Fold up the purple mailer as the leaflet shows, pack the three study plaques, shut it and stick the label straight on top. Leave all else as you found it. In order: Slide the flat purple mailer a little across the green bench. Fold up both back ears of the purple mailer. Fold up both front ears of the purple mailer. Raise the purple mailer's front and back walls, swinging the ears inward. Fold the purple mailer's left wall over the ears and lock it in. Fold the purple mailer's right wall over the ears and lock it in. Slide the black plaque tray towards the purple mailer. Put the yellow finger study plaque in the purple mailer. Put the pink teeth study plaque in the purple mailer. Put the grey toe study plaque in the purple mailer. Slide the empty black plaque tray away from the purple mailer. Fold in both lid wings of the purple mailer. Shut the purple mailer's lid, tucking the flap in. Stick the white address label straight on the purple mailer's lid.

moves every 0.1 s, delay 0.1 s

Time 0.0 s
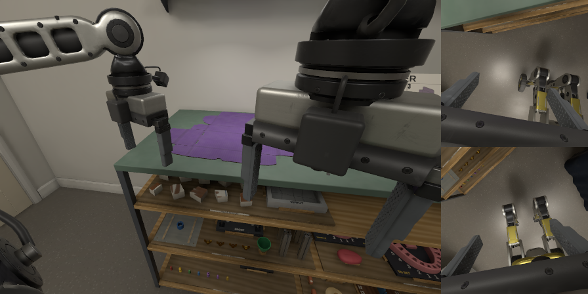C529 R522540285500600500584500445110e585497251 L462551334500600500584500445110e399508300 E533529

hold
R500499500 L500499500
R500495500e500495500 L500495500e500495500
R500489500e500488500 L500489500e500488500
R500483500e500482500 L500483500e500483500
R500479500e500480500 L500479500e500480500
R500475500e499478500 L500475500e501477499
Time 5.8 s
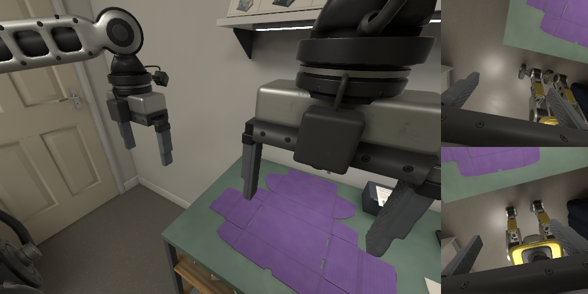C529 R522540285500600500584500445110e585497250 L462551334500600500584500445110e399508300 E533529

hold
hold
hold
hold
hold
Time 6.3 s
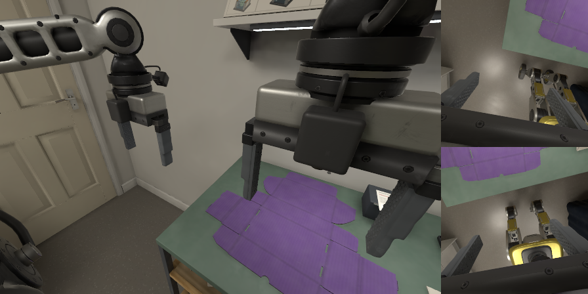C528 R522540285500600500584500445110e585497251 L462551334500600500584500445110e399508300 E533529

hold
hold
hold
L499501503500499499500
L498502508500497497500
L497504513500495494500
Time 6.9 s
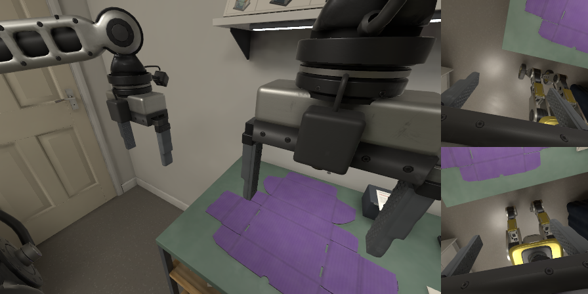C529 R522540285500600500584500445110e585497251 L462551334500600500584500446110e399508300 E533529

L495506519500493492500e493518501
L494509524500491490500e492522501
L493513529500489489500e493528504
L493519533499488488500e494534506
L495526536498488487500
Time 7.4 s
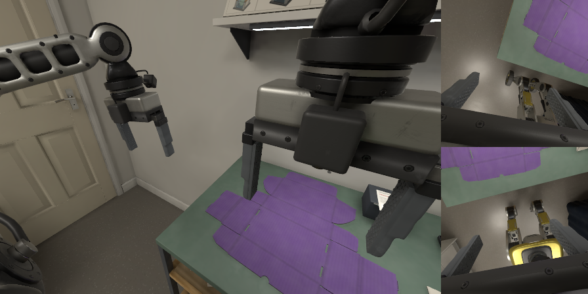C529 R522540285500600500584500445110e585497251 L459555345516599501590486458110e396519302 E533529

L498532537497488487500e501542512
L503539538497488488500e507544514
L509545537496489490500e513544517
L518551535495491492500e521542521
L528553533496494494500e528540523
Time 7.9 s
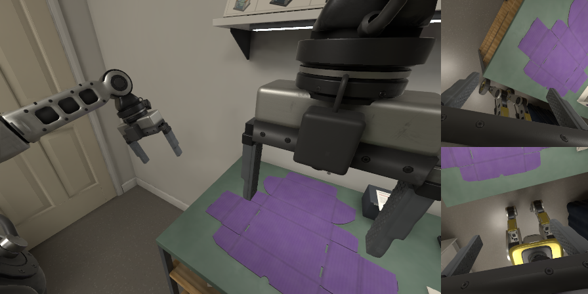C529 R522540285500600500584500445110e585497251 L459574365538593500591463480110e398542308 E533529

L537554529497496497500e534536524
L545553524497499500500e540530524
L551548520499501502500e546524526
L555542517501503505500e549517524
L556535515503505507500e551510521
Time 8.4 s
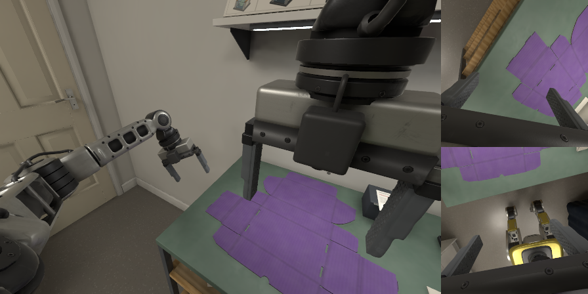C529 R522540285500600500584500445110e585497251 L480601379542591496590458487110e418560321 E533529

L555527513506506508500e552503520
L552519512508507509500e550497516
L548510512510507510500e548493513
L542503513511507510500e545490510
L536498513511507509500e540488507
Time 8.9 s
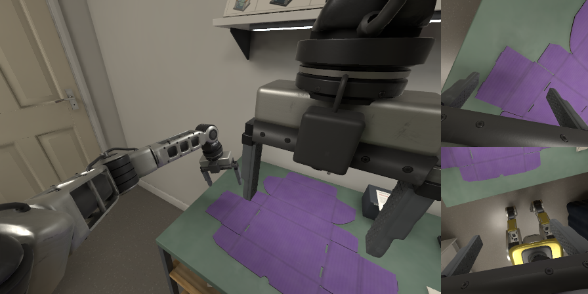C529 R522540285500600500584500445110e585497251 L508614386527596501593474473110e445561331 E533529

L531494512511506508500e534487504
L525492511511505507500e528488503
L519491510509504506500e523489501
L514492508507503505500e518492500
L509494505505502503500e510495500
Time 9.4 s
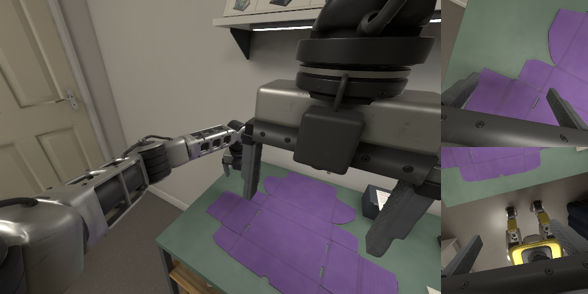C529 R522540285500600500584500445110e585497251 L523612392514598517592494460110e463554333 E533529

L504498502
hold
hold
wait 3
L499500499
hold
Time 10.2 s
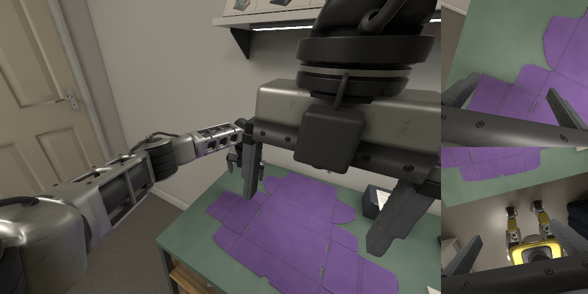C529 R522540285500600500584500445110e585497251 L525610393511597521591498458110e466553333 E533529

hold
hold
R517513509501500500487 L501512500500500500460
R533527519501501499475 L501524500500500500460
R541533523501501499500 L501531500500500500460
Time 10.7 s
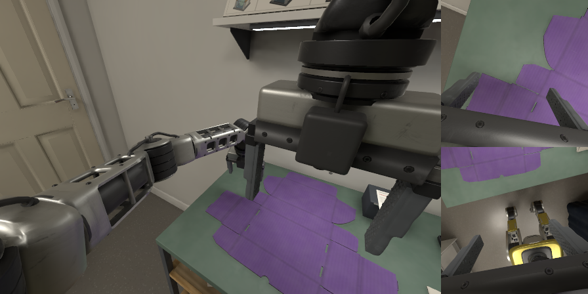C528 R525542286500600501584500445097e587498251 L526611393512597521591498458110e466554333 E533529

R540532523502501500487 L500528501
R539532522503501499500 L500517500500500500460
R540532522502501499488e518518493 L501506500500500500460
R540532523502500499500 L500500500500500500460
R540532523502501499487 L499500500500500500468
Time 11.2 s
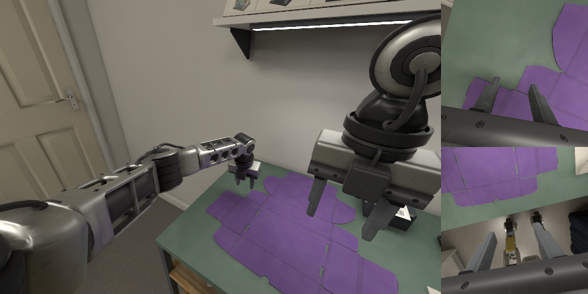C529 R546559298501600503583501444060e599510248 L526623393512597521591498458032e468559331 E533529

R540532522502501499500
R540532523502501499488
R540532523502501499500
R540532523502501499487
R540531523502501499500
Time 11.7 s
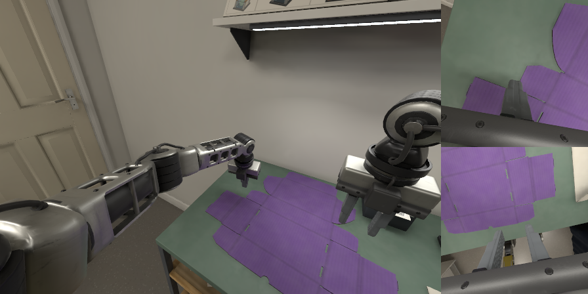C529 R567577310502600506582502443035e605521246 L525623393512597521591498458000e468559331 E533529

R539531522503501499488
R539532522
R540532523502500499490
R539532523502501499500
R538533523503501499500
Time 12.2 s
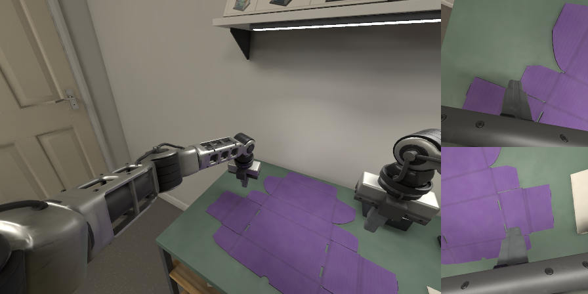C529 R589594322504599509581503442000e606532248 L525623393512597521591498458000e468559331 E533529

R534537521
R529541518502501499500
R519547512
R510548507
R503532503
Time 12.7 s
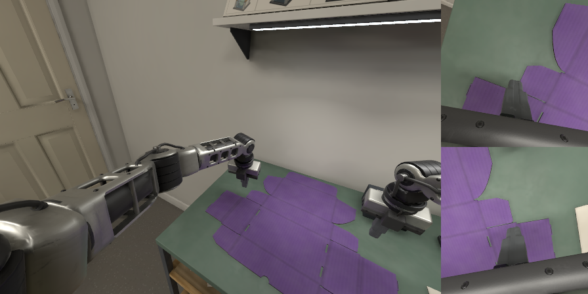C529 R606615331505599512580503440000e599545254 L525623393511597521591498458000e468559331 E533529

hold
hold
hold
hold
hold
E492505
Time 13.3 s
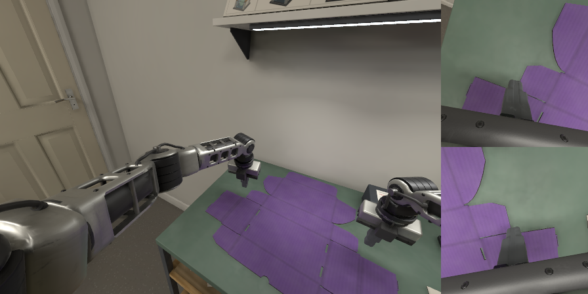C529 R607623332505599512580503440000e596550256 L525623393512597521591498458000e468559331 E533529

E468519
E435539
E406556
E394564
E401560
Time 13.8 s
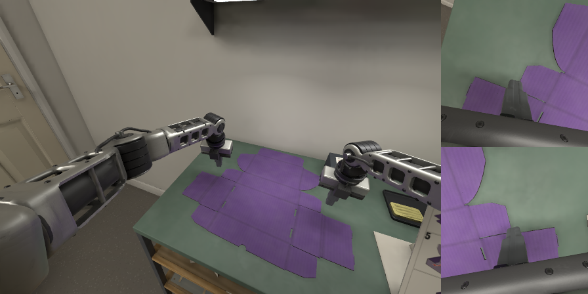C536 R582620353503599513591503459000e589547276 L490620395507597523598498478000e447556323 E521536

E429543
hold
hold
hold
hold
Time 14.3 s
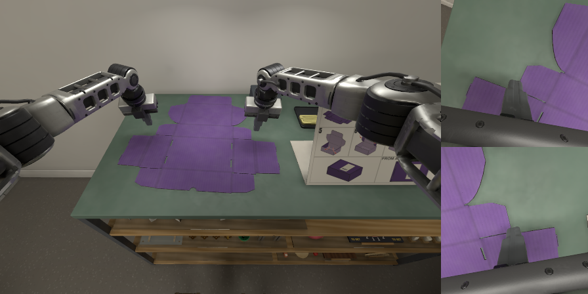C548 R534616376498599513600503493000e566543306 L432616383498597524599498514000e418552300 E500548

hold
hold
R500503500 L500502500
R500517500 L500516500
R500530501500499500500 L501530500
R499530501 L501530500
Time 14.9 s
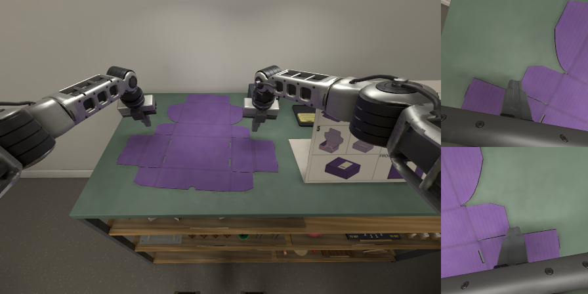C548 R533620376498599513600503494000e565545307 L432620383498597524599498515000e418553300 E500549

R499520500 L500520500
R499510499 L500510498
R499505497 L501504498
R496505489500502500500 L501505494499501500500
R494505479499503500500 L501505490499503500500
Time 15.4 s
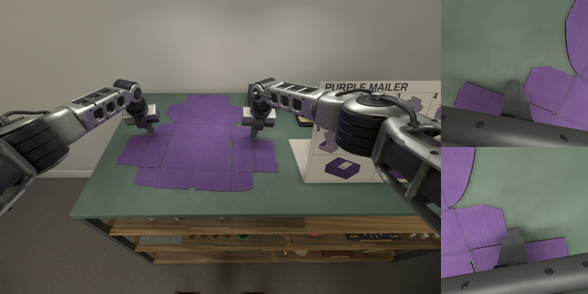C548 R533627376498599515600503494000e561550306 L432627383498597525599498515000e422556300 E500549

R493505470498505500500 L500505487499505500500
R493505467498506501500e524492498 L498505487499506500500
R493505465498506501500 L497505487498506500500
R491505462498506501500 L496505487498506500500
R491505462498506500500 L496505486498506500500
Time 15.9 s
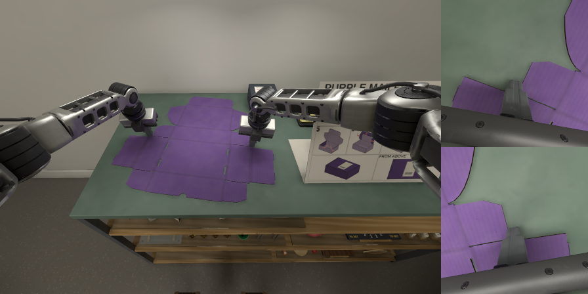C549 R530627363499599516599503485000e573545305 L431627379500597526600498505000e415558297 E500549

R491505464497506501500 L496505486498506500500
R492505469497505501500 L497505488498506500500
R494504475497504501500 L497504490498505500500
R497498484497503501500 L497498494
R501492494497501500500 L498491499499501500500e495492501
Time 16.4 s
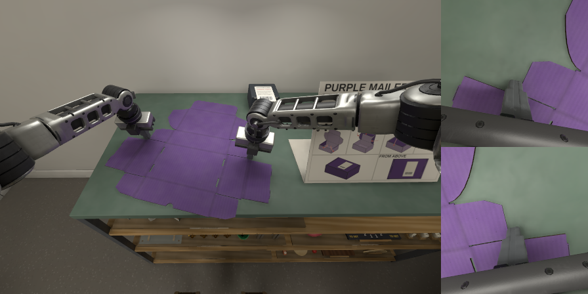C548 R527627349500599515597503476000e580543303 L430627374503597525600498496000e409558293 E500549

R505486506492500500500 L500488504498506501500
R506486511486500500500 L501489506496511502500
R502491508489500501500 L502493506495514502500
R499497502495500501500 L502493506496513501500
R500500500 L501495503497508501500
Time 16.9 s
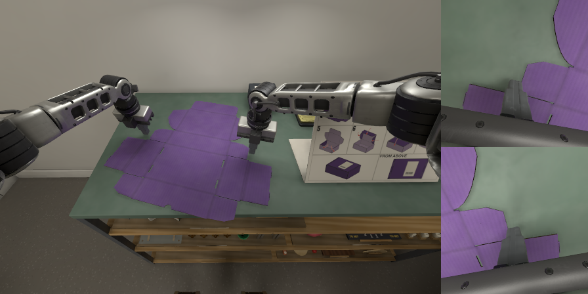C549 R528622351500600500597500475000e577542304 L430622376504598518598500480000e412554296 E500549

L500498501499503501500
hold
hold
hold
hold
R499508501 L500509502
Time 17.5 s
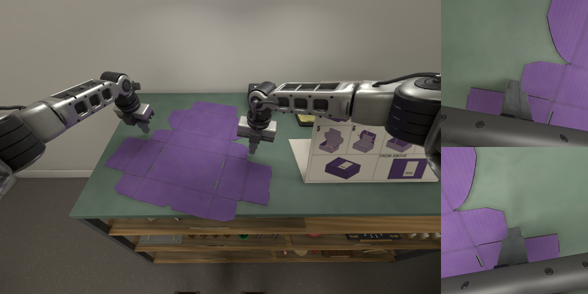C549 R528622351500600500597500475000e577542304 L431621377504598517597500475000e414553298 E500549

R499516503500501500500 L501516504500501500500
R499517502 L503517503
R498512501 L503511502
R497506501 L503505500
R496503501 L503502499
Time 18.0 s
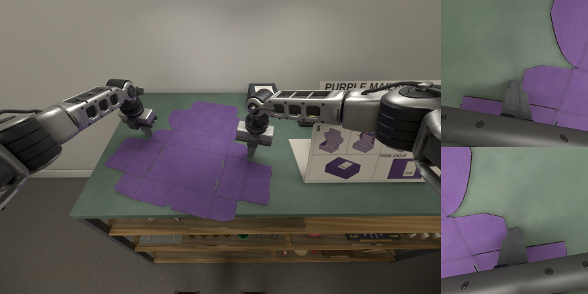C548 R528627353500600500597500474000e574545305 L431627378504598517597500474000e419556300 E500549

R496499501 L503499499
R495495501 L503494500
R494488501 L504487500
R493482501 L507482499
R491481502 L510482498
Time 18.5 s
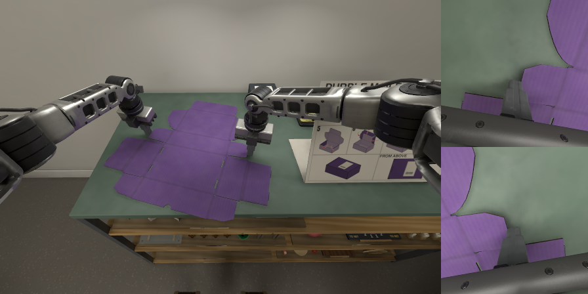C549 R527624352501600499597499474000e574544305 L432623378504598517597501474000e418555299 E500549

R491483502 L510484498
R495490500 L505491500
R502499499 L498500501
R507509498 L494510502
R508516498 L493516502
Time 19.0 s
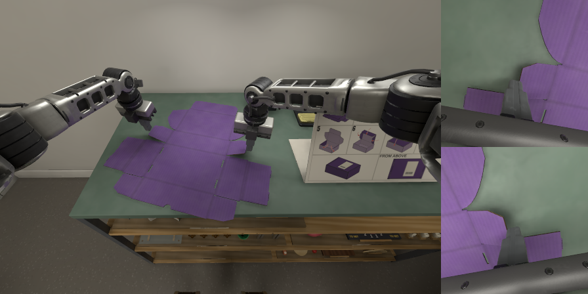C549 R526620353500600500597500474000e575541305 L432619378504598517597500474000e416553299 E500549

R503519499 L497518501
R499517500 L500517500
R497509501 L503510499
R496502501 L503501499
R495493501 L505493499
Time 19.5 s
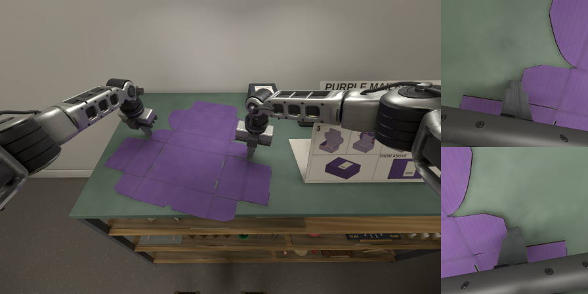C549 R527627352500600499597500474000e574545304 L431626378504598517597500474000e419556299 E500549

R493487502 L507488499
R490483503 L511484498
R487482503 L514483497
R483483504 L518484496e494492500
R479485505 L522486495
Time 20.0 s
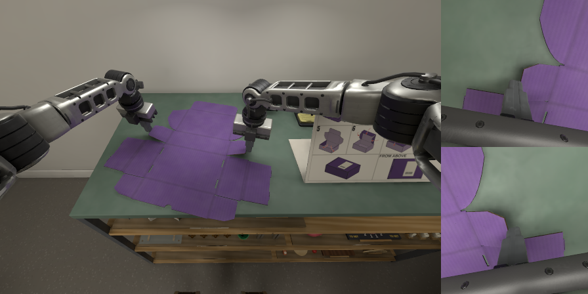C548 R525620353501600499597499474000e573542306 L433619378503598518597502475000e416554299 E500549

R474488506 L527490494
R470492507 L530495493
R467500508 L534503492
R472502508 L530504493499500498500
R473502506502500503500 L528502492499500496500
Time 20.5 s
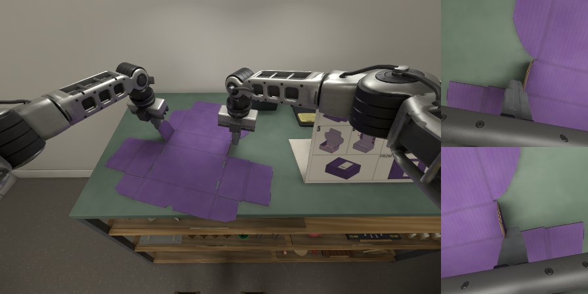C549 R512615356500600499597500474000e563541307 L446615374504598517597500474000e415552299 E500549

R473505506502500506500 L526505492498500494500
R476511507502500507500 L524512494498500493500
R478516506502500507500 L522517495498500493500
R483521505502500506500 L517521496499500494500
R488522503502500505500 L512522497499500495500
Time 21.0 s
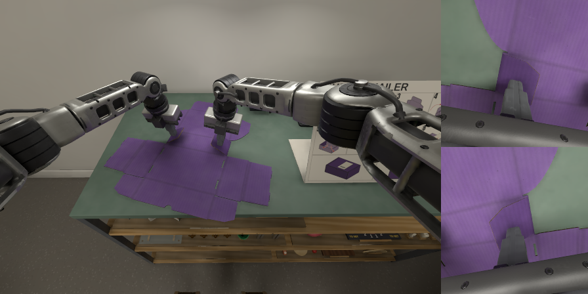C548 R500621360490599502596510474000e552546307 L459620371514598514596490475000e419556299 E500549

R494516502501500503500 L506516498
R498508501 L502508499
hold
L500504500
hold
R500503500 L499502500
R504493499500500498500 L495492501500500502500
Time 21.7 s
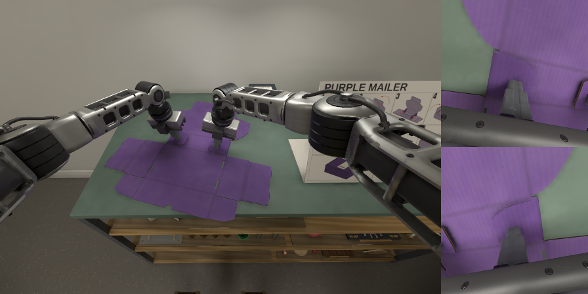C548 R498625361487599503596514475000e549550306 L461625371518597514596486475000e421559299 E500549

R510481497499500496500 L489480503501500504500e490486502
R520473495499500495500 L480473506502500505500
R527476493498500494500 L474476507501500506500
R533486492498500493500 L468485508501500507500
R535494489498500493500 L464493508501500507500
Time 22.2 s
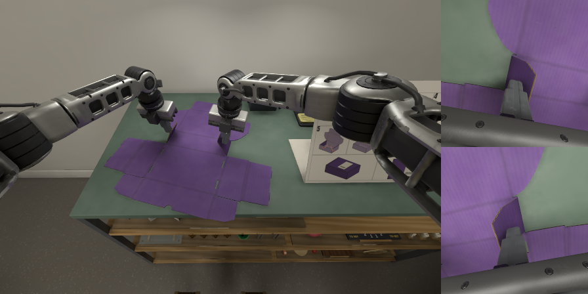C548 R506615358495600502596506474000e557543307 L452615373510598515596494474000e417553299 E500549

R535502480 L459502499499500505500
R530507469499500498500e541492494 L459508487497500502500
R517508457 L465509470496500501500
R501506449 L474507458496500501500
R494506446 L478507451495500501500e460499469
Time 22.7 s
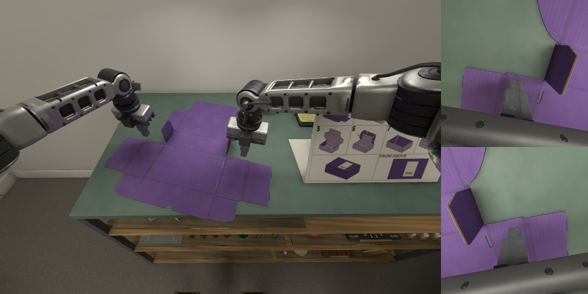C549 R520617342500600501597500474000e576538305 L433617365503599512597500474000e407552294 E500549

R493506446 L479507449495500501500e463496469
R493506446 L480506449495500501500
R493506446 L480506449495500501500
R493506446 L480507449495500501500
R494505450 L481507453495500501500
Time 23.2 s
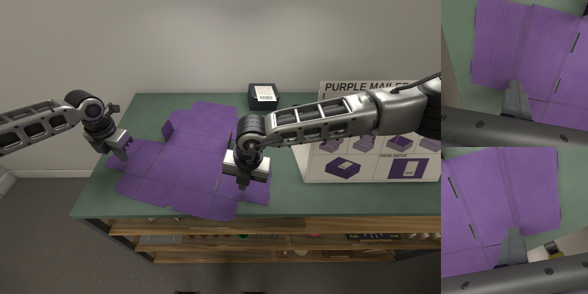C549 R516620313500600500597500474000e583538303 L421620339501600504597500474000e388551277 E500549

R496503468 L488504470
L496501489498500500500
hold
hold
R500500500
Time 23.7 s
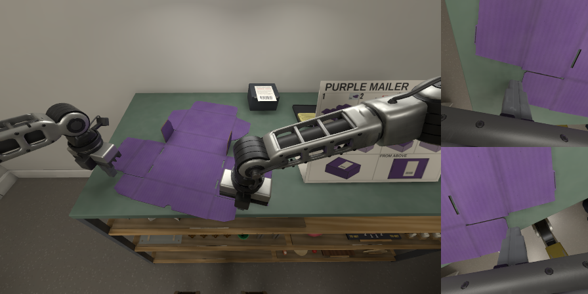C549 R515621302500600500597500474000e582540303 L417621328500600500597500474000e381549268 E500549

hold
R500505500 L501505500
R499513499 L501513498
R499517499 L502517497
R498515499 L502515498
R498509500 L502509499
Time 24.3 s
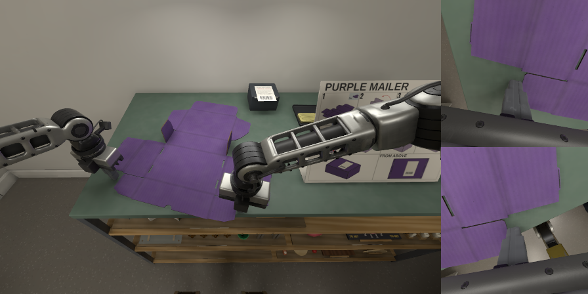C549 R515625302500600500597500474000e581543303 L418625328500600500597500474000e382551268 E500549

R497504501 L503504499
R496501501 L504501499
R496497501 L504497499
R496491502 L504491499
R495485502 L506484499
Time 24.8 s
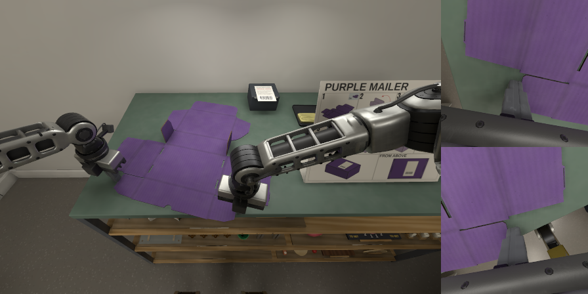C549 R514627302501600499597499474000e580544303 L418627328500600500597500474000e382551268 E500549

R493482502 L508482498500500499500
R491481502 L510483498
R493486502 L507487499
R499494500 L501495500
R505504499 L495505501
